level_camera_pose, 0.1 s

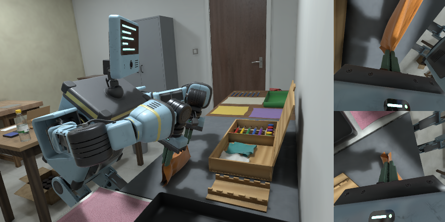R -40 394 775, -28 95 13, -71 -29 64, 3. L 52 393 962, -26 96 13, -93 -28 21, 2. Base. Camera 495, -2 25 97, 100 9 0
R490598444472595513429471564003 L513598491474596513407472521002 B500500500

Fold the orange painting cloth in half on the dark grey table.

R490598444472595513429471564005 L513598491474596513407472521004
